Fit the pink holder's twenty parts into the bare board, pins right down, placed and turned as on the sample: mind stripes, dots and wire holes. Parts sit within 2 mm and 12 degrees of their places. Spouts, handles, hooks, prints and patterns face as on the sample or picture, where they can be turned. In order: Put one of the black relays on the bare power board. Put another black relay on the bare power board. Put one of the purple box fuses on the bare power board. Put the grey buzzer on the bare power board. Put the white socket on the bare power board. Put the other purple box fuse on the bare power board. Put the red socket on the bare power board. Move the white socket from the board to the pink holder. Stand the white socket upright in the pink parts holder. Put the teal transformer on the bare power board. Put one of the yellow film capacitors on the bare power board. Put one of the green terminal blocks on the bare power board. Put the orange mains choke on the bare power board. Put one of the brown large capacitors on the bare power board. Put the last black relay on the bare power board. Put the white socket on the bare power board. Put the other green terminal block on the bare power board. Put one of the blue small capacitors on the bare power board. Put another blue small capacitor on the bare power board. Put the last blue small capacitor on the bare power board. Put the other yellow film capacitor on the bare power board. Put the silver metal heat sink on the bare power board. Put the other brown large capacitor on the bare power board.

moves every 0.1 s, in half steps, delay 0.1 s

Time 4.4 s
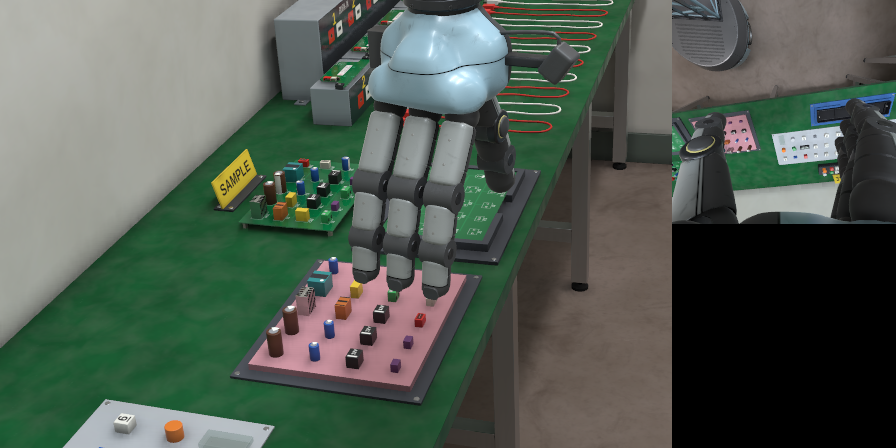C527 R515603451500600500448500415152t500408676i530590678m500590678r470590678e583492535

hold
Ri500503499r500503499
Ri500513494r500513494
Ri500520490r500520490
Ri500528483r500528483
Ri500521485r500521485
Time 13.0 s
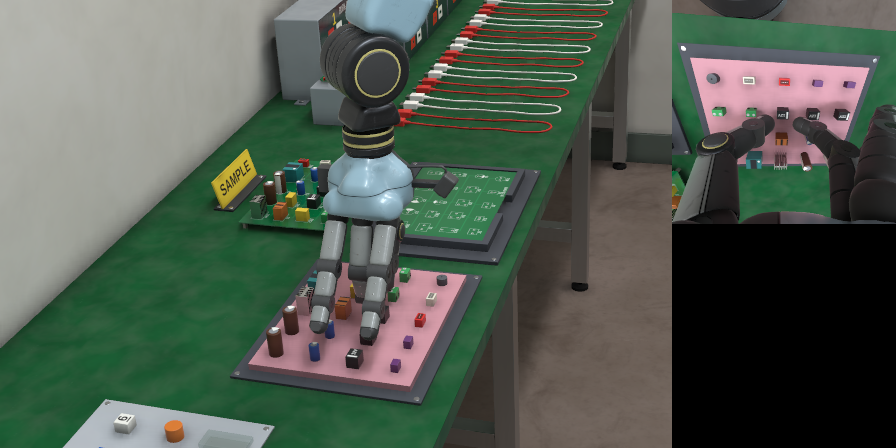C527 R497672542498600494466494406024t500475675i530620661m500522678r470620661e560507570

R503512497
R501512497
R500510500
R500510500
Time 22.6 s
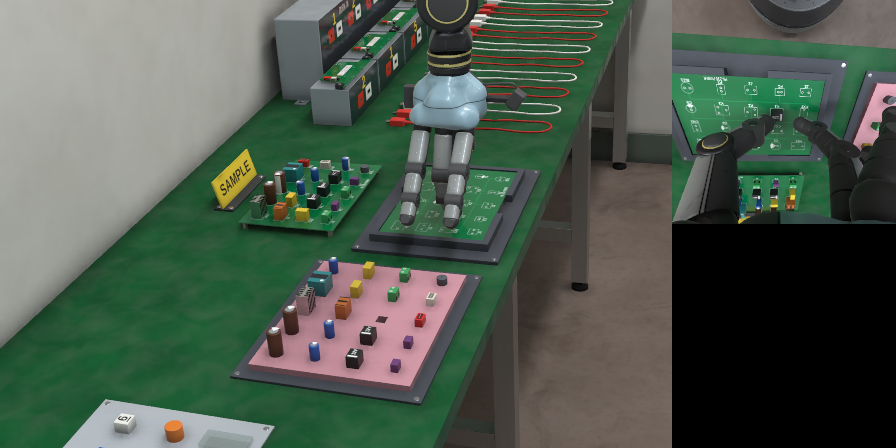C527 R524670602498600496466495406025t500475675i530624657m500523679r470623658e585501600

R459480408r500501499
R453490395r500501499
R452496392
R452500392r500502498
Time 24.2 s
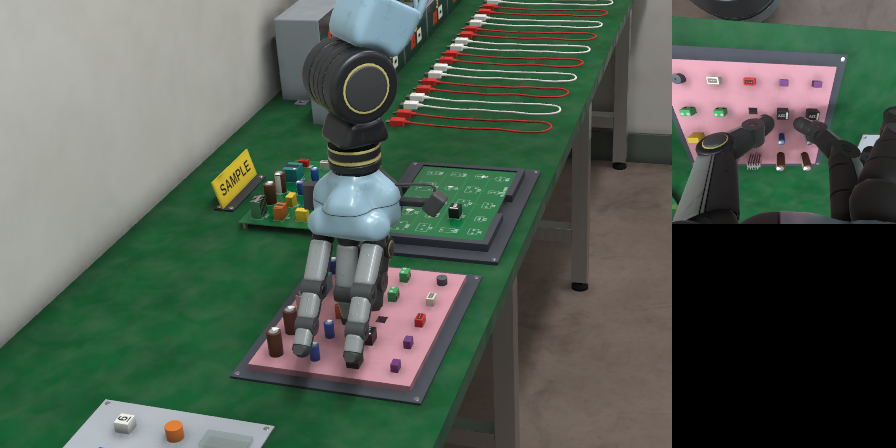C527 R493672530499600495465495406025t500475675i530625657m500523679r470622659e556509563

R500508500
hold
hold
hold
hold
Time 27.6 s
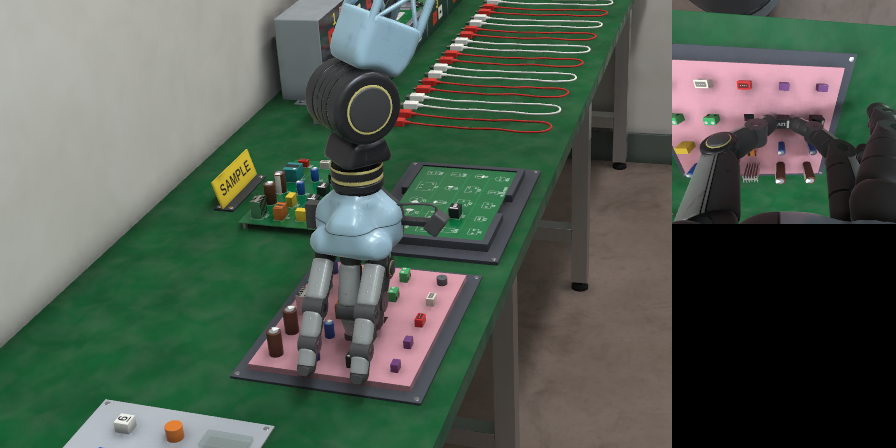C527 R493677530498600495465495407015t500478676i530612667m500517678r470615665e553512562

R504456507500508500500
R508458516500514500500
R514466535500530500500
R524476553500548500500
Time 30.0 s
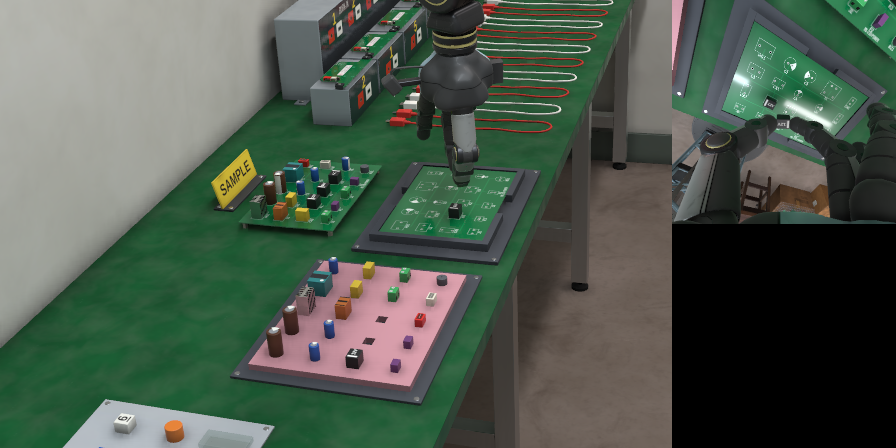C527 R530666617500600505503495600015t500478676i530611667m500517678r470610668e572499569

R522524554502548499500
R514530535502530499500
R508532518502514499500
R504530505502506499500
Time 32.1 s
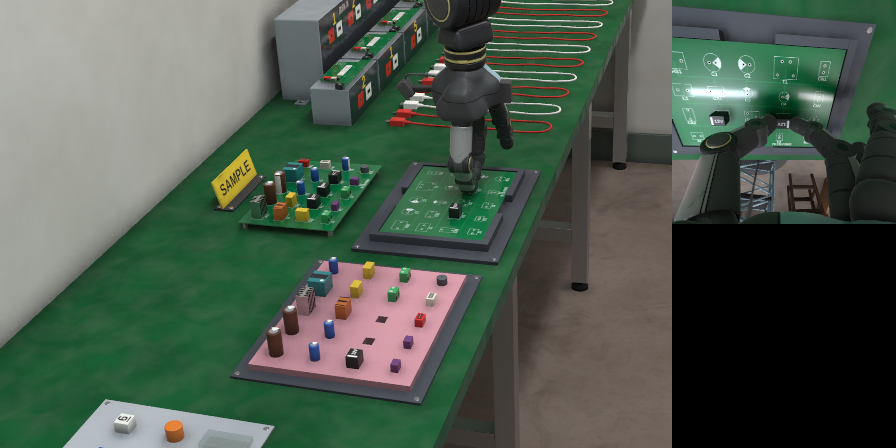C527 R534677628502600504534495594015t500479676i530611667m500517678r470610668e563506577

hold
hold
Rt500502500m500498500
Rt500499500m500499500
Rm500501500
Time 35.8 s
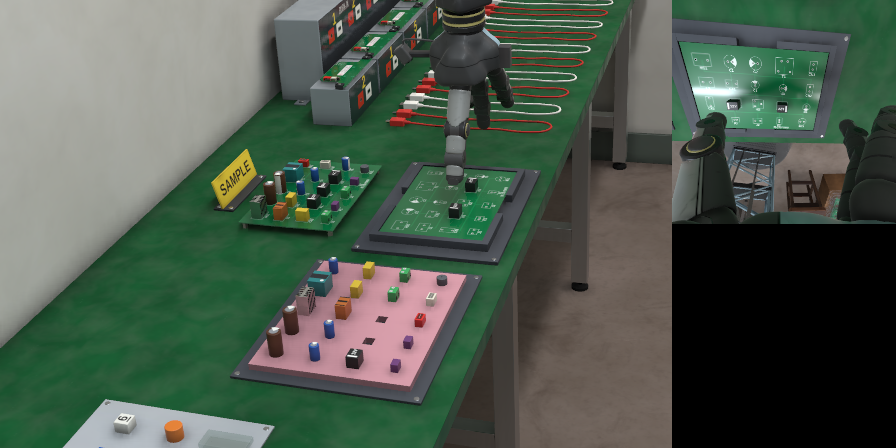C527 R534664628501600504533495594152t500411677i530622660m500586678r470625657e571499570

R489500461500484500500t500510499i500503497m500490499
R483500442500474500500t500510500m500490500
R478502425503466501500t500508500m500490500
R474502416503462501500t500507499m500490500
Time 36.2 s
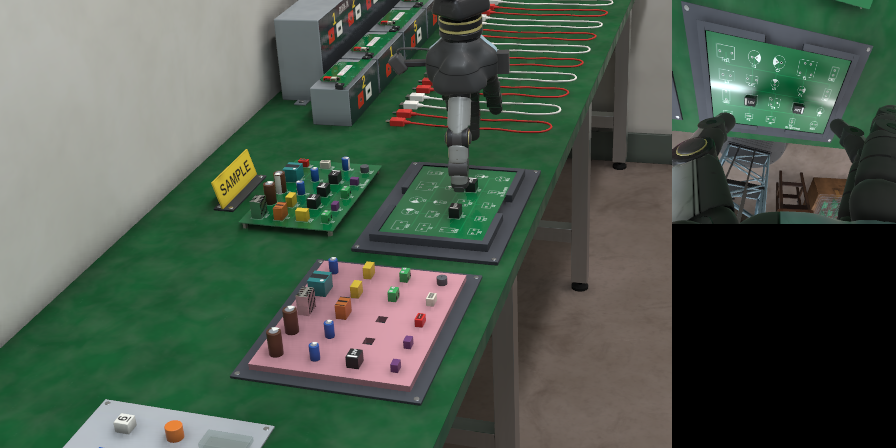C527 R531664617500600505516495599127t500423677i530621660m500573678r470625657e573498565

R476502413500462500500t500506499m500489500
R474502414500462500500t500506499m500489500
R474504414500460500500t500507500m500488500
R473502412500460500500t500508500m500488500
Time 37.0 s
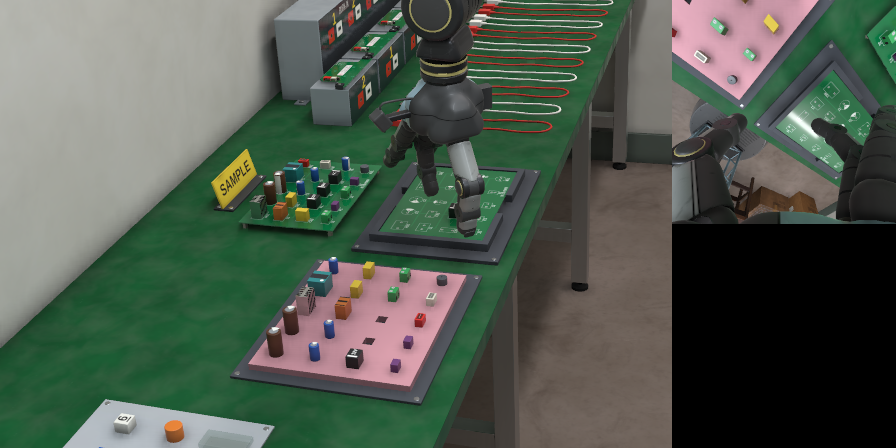C527 R521665582497600507463493593085t500438676i530621660m500546676r470625657e575496552

R474502416500462500500t500510500m500490485
R476502413500462500500t500510500m500490490
R476504413498462501500t500510495m500490495
R474502414499462503500t500510490m500490499
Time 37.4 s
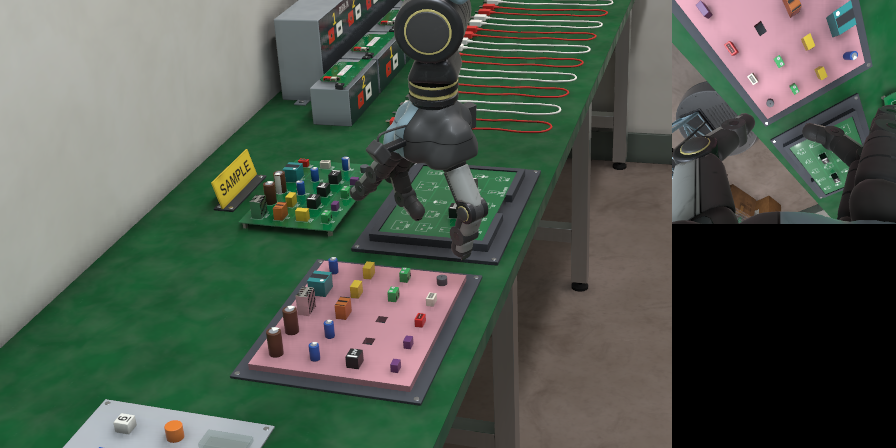C527 R515666561496600506436493576057t500451675i530621660m500531660r470625657e574496544

R474502416501462502500t500511486m500490500
R474502414500460500500t500510486
R476506413500460500500t500510491m500495500
R475512418498462501500t500508495m500495499
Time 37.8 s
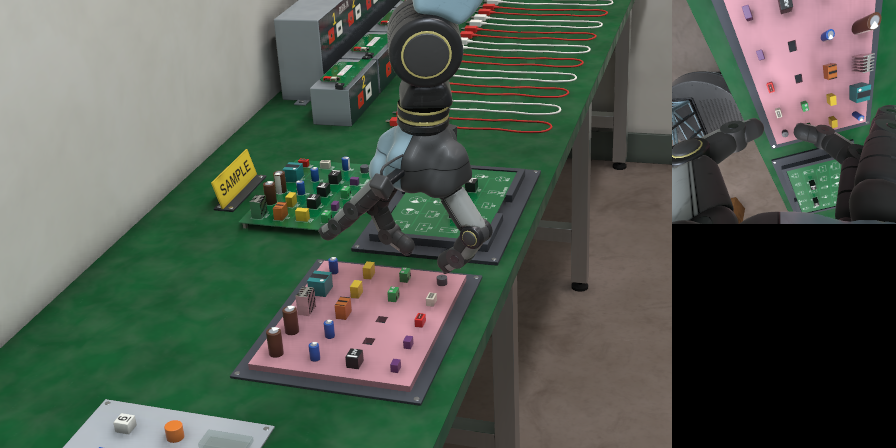C527 R510666543494600505417492555033t500465659i530621660m500521660r470625657e573497538

R476520415499462503500t500507499m500496500
R478532427499468503500t500506501
R481542443500474500500t500506501m500499500
R488544464500484500500t500506500
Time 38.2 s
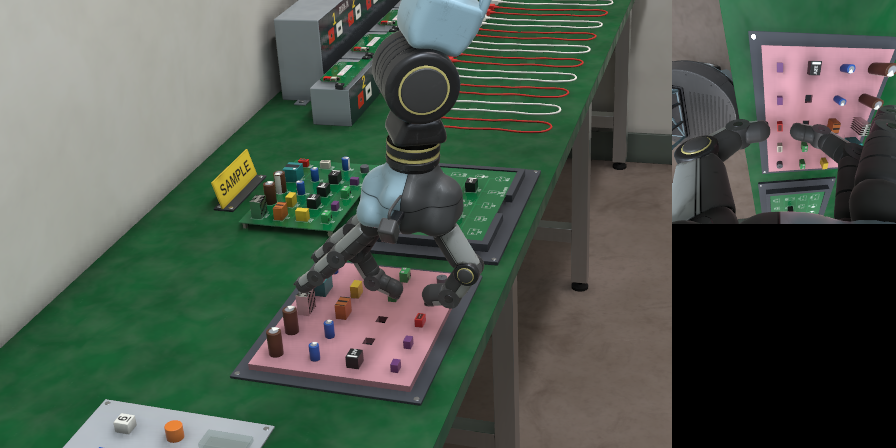C527 R506671529492600503407491536023t500472658i530621660m500518660r470625657e569501533

R494540483498492501500t500505500
R500528494t500505500
R500516500t500501500
R501508502t500501499i500502498m500497499r500497502
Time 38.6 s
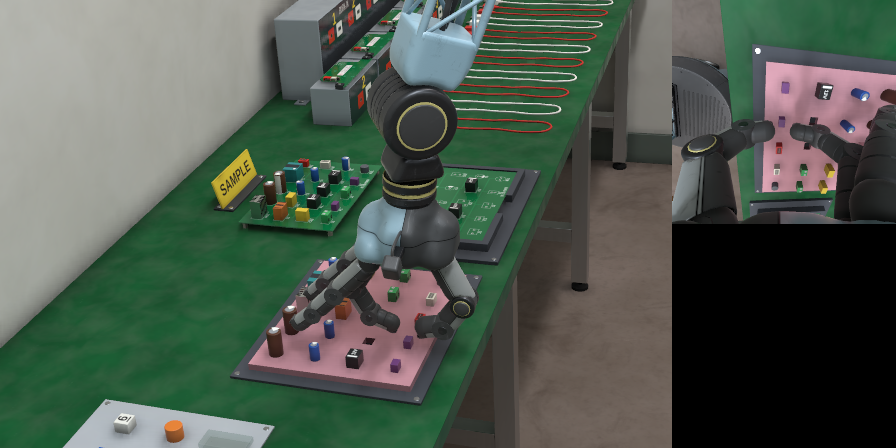C527 R504679525492600502405492530017t500477658i530621660m500517660r470625657e562506531

R501502502t500501499i500504496m500500499r500500499
Ri500504496m500499499r500501499
Rt500502499i500502498m500498499r500497503
Ri500499500r500496503
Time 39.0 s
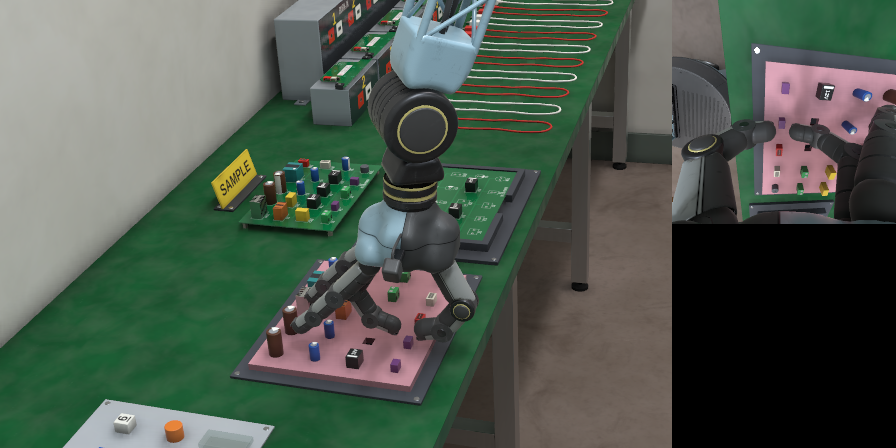C527 R504679526492600502405492530015t500478657i530620661m500516659r470624657e561507531

Ri500499501r500493506
Rt500502501i500503497m500502501r500504497
Rt500501501i500506495
Ri500505496
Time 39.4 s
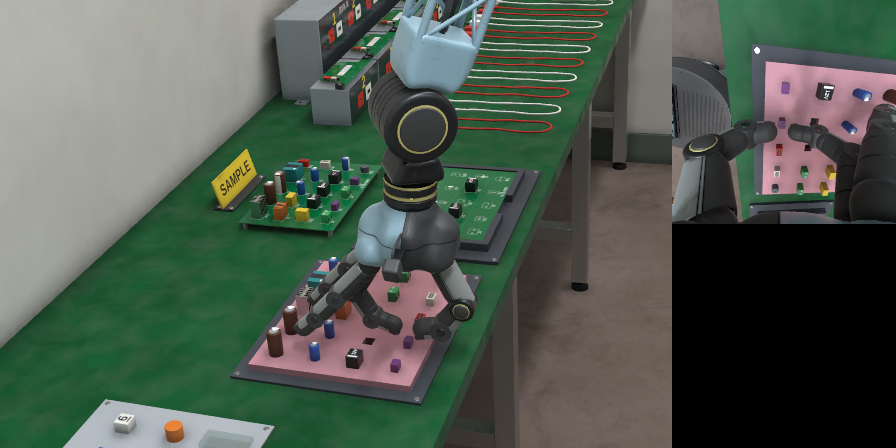C527 R504679526492600502405492530012t500480657i530617664m500515659r470622659e561507531

Ri500505496r500501499
R500502500i500505496
R500506500i500504496
R502510499
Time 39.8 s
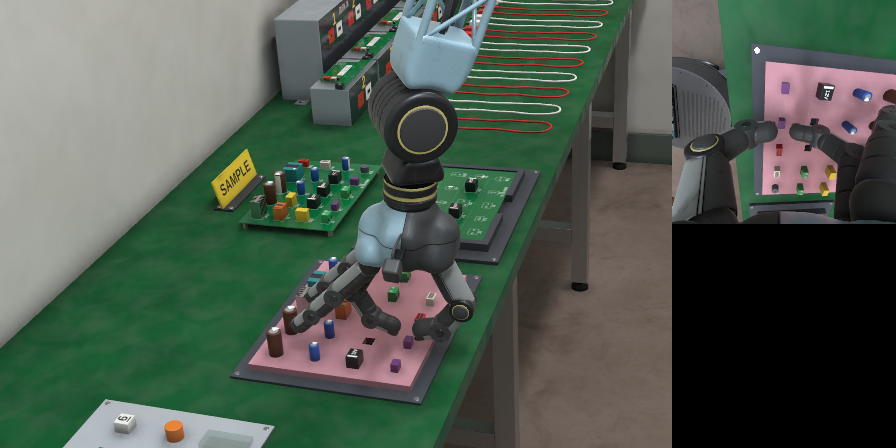C527 R504680526492600502405492530013t500480658i530622659m500517660r470625657e561507531

R502512499i500504497
R502514499i500503497
R500512500i500503497
R501508502
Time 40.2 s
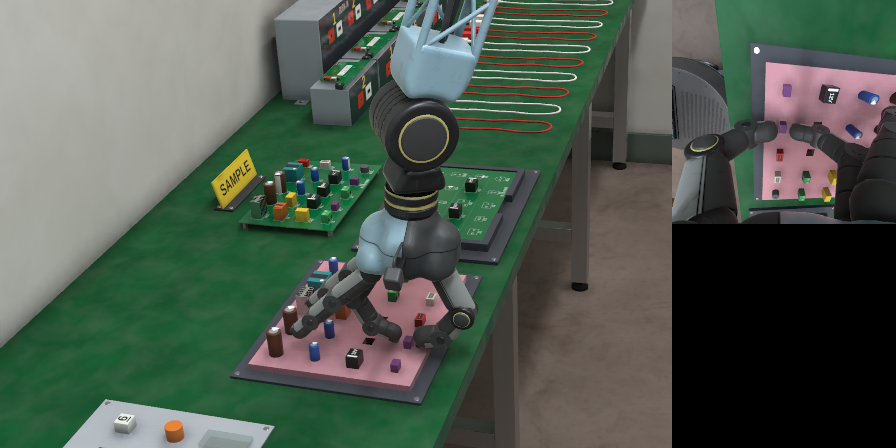C527 R505683525492600502405492530014t500480658i530624657m500517660r470625657e559509530

hold
hold
R500500500
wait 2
Rt500504500m500497500
Rt500505500m500496500
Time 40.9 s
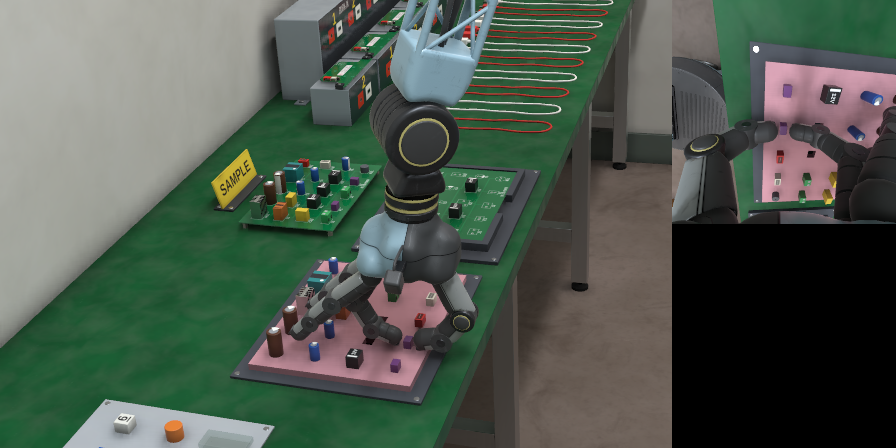C527 R505683526492600502405492530012t500481658i530624657m500516660r470625657e559509530

Rt500505500m500495500
Rt500504500m500495500
Rt500499500m500499500
Rt500500499i500496503m500499499r500497503
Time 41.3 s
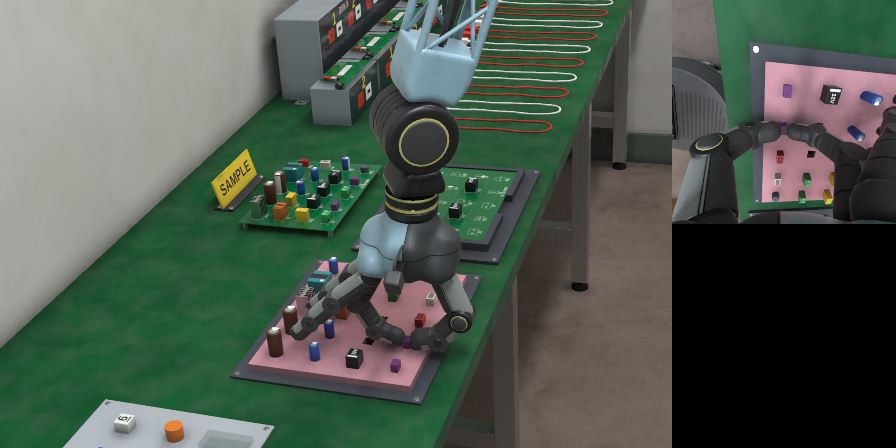C527 R505683526492600502405492530005t500484658i530624657m500513660r470625657e559509530

Ri500493506r500495504
Rt500502499i500493506m500497499r500495504
Ri500494505r500496503
Ri500495504r500494504
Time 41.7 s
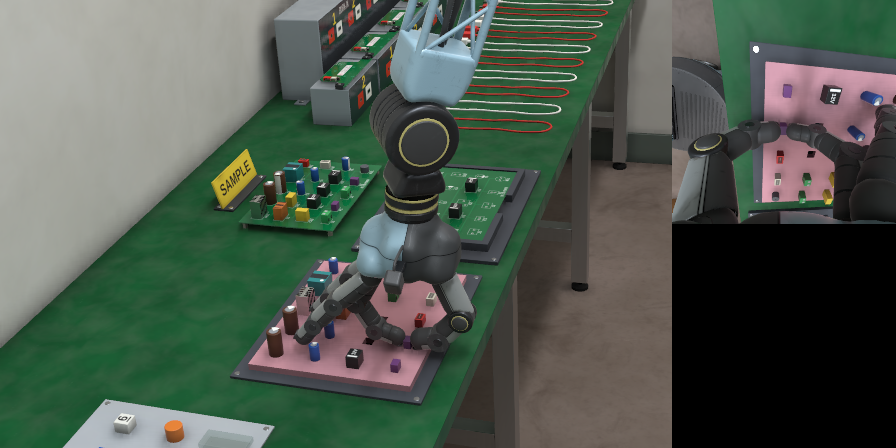C527 R505683526492600502405492530005t500484658i530617663m500513660r470619661e559509530

Rr500494504
R500498500i500497502
R500494500
R500484500
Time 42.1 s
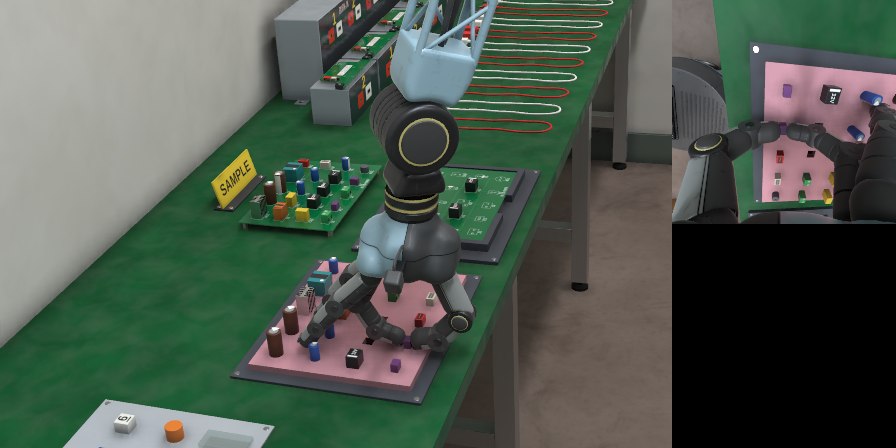C527 R505683526492600502405492530005t500484658i530613666m500513660r470614665e559508530

R500472500
R504462505500498500500
R506458511500494500500
R511460528500486500500
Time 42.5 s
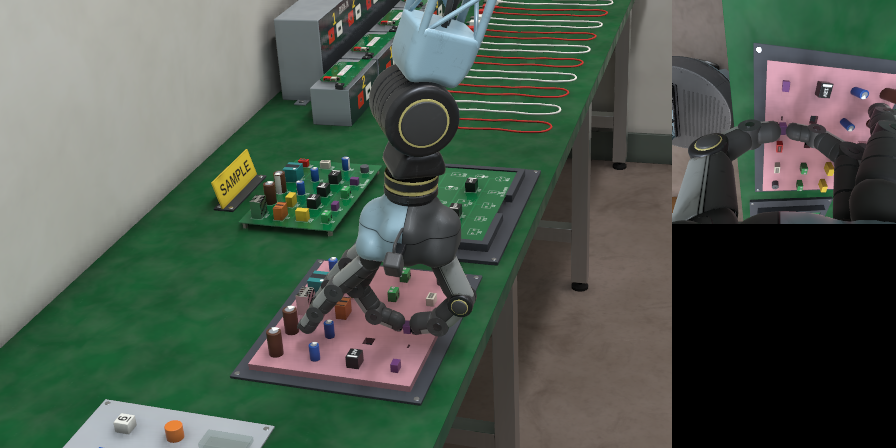C527 R505675526492600502405491528005t500484658i530613666m500513660r470614665e565504533

R519470551500478500500
R528482573500468500500e521478558
R532492586499462498500e517482558
R536498591501458497500e513486559
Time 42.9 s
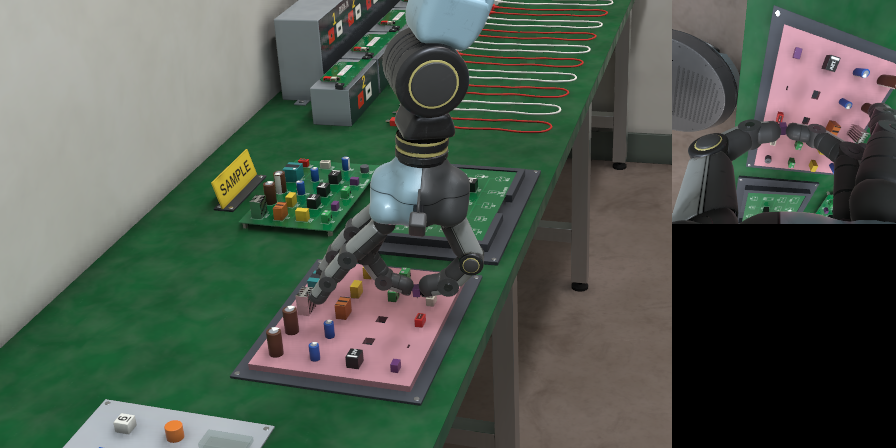C527 R509671538491600501401491511005t500484658i530613666m500513660r470614665e569500541

R536500596500458500500e514488563
R537500595500456500500e514490563
R539500594501456497500e516492562
R536500596502458499500e516494562
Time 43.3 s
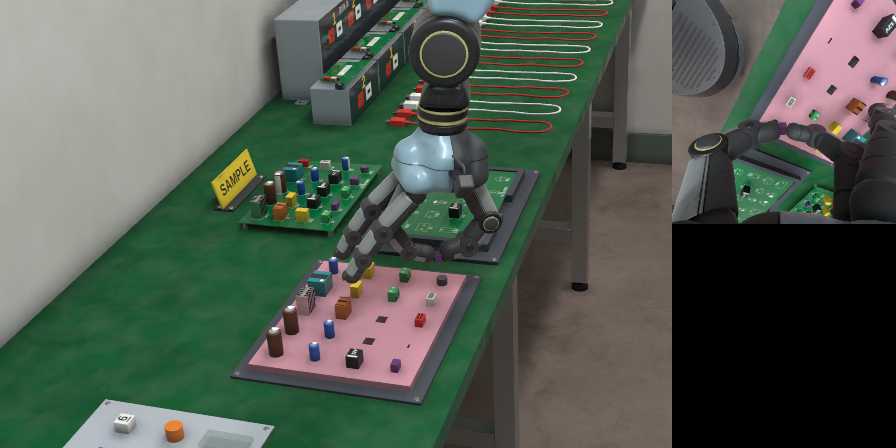C527 R518671560492600498403491476005t500484658i530613666m500513660r470614665e573497557

R537500595500458500500e518496561
R537500595500456500500e517496558
R537500593501456497500e516498554
R537500593501456497500e514500550
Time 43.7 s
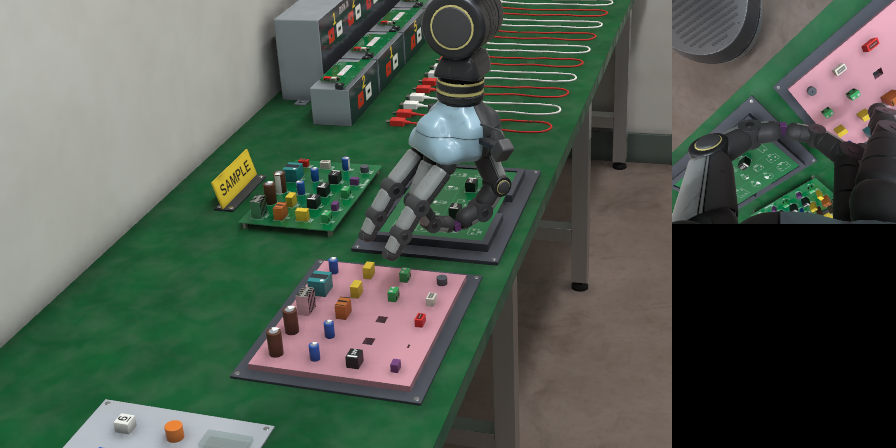C527 R525671580493600495415491447005t500484658i530613666m500513660r470614665e576496570

R537500595500456500500e515502546
R536500596500458500500e512504544
R536500596502458499500e514504550
R535500594502456499500e519506559
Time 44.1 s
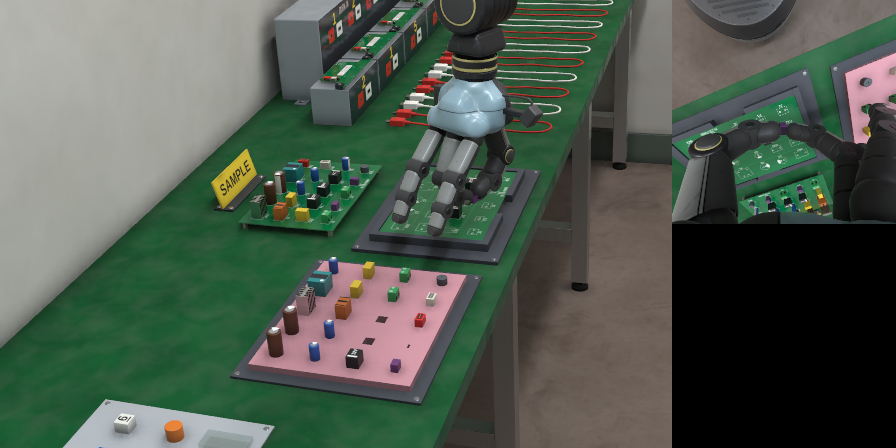C527 R532671597494600493433491426005t500484658i530613666m500513660r470614665e579496578

R537502593500456500500e523508564
R536508589500460500500
R531516582502464499500
R524526560502472499500
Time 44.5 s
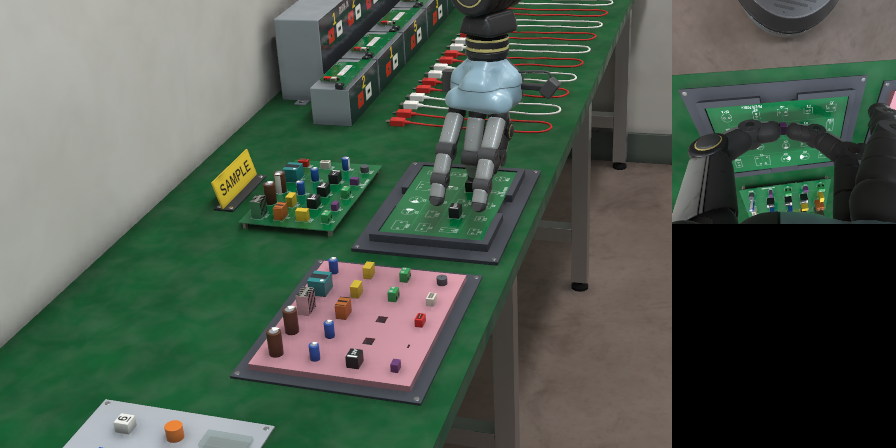C527 R540673618496600492461491408005t500484658i530613666m500513660r470614665e584499595

R514530537502482499500
R506530517500492500500
R502526506
R500520500
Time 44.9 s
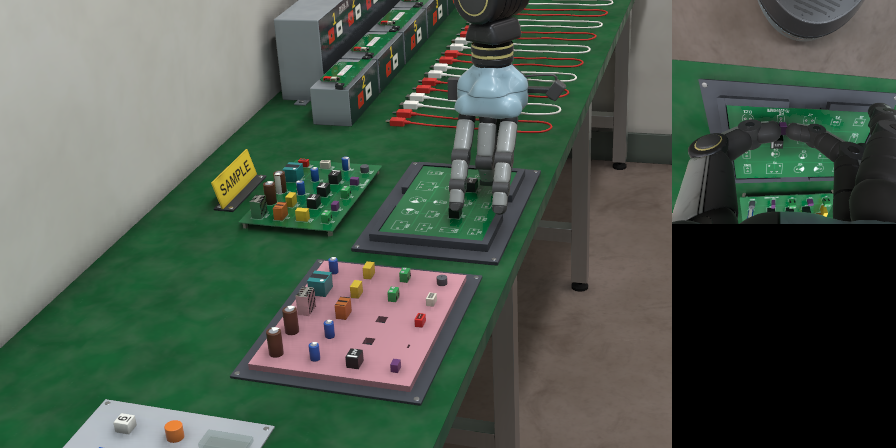C527 R542679623497600491469491405005t500484658i530613666m500513660r470614665e583504603

R499510498
hold
hold
R500500500
hold
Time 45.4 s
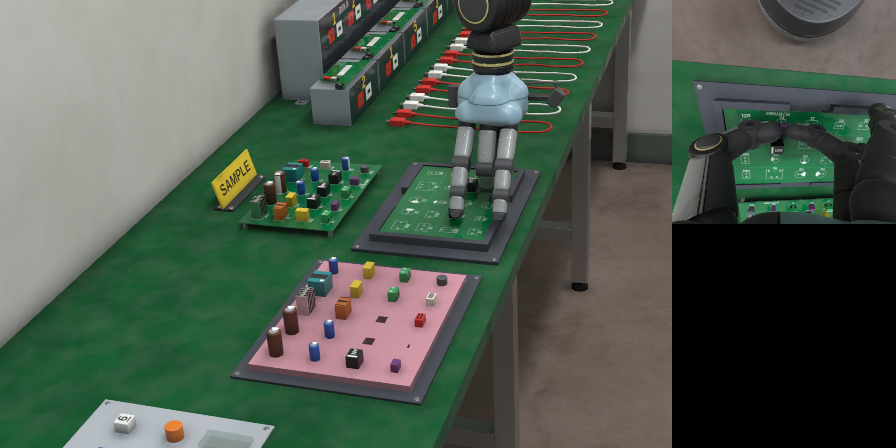C527 R542680623497600492469491405005t500484658i530613666m500513660r470614665e582504603

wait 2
R501502502
hold
R501502502
R500502500502498499500
R500504500
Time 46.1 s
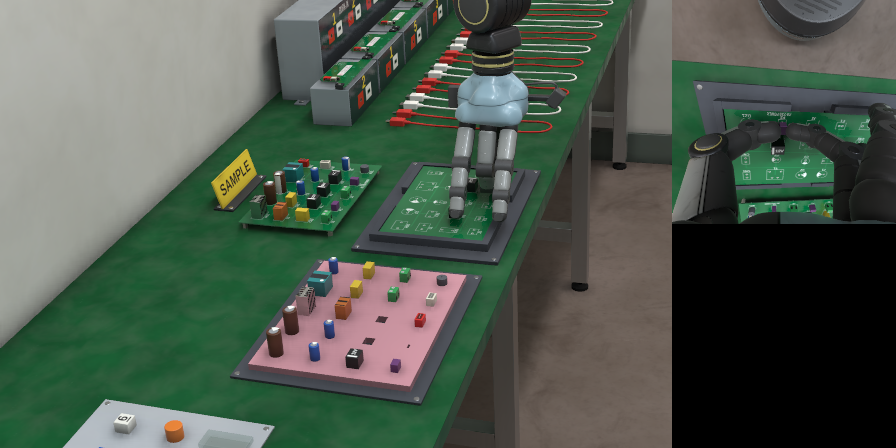C527 R542680624497600492469491405005t500484658i530613666m500513660r470614665e581505603

R500506500
R501506502
R500506500
hold
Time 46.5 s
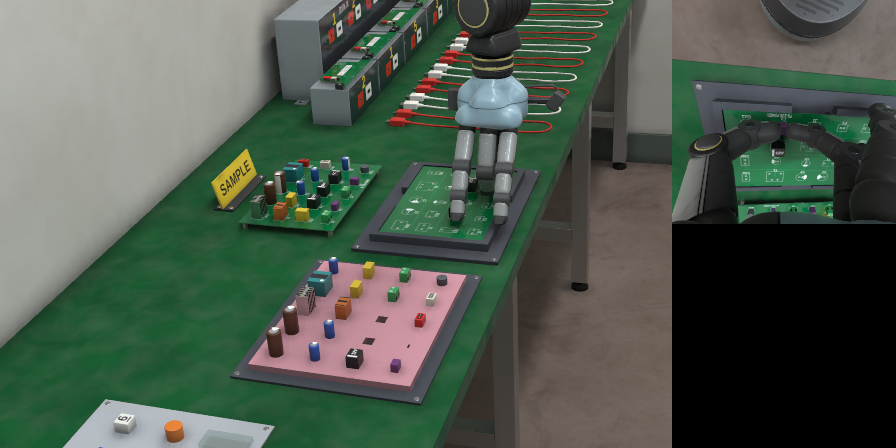C527 R542682624497600492470492405005t500484658i530613666m500513660r470614665e580506604

hold
hold
hold
hold
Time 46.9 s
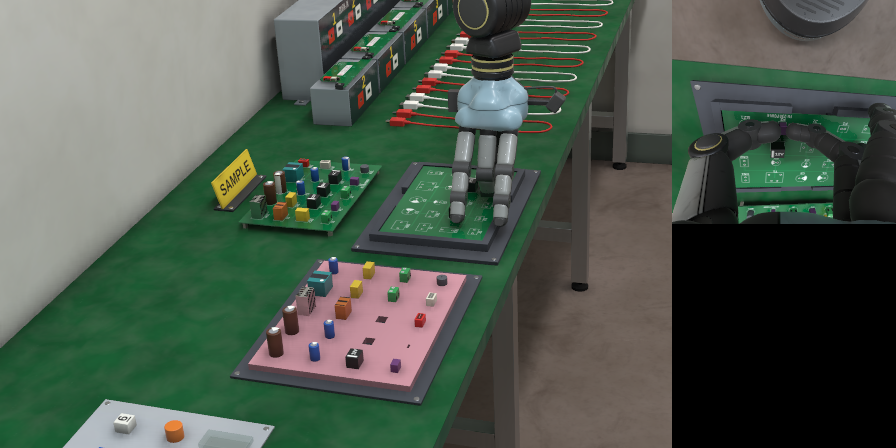C527 R542682624497600493470492405005t500484658i530613666m500513660r470614665e580506604

hold
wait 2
Rt500501500
Rt500501500m500499500
Rt500499500m500501500
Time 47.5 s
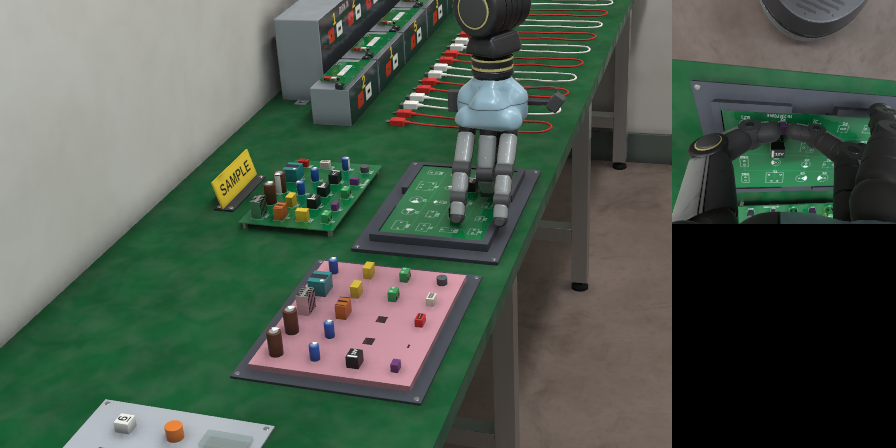C527 R542682624497600493470492405005t500484658i530613666m500513660r470614665e580506604

hold
Rt500498500m500501500
Rm500502500
Rt500496500m500504500
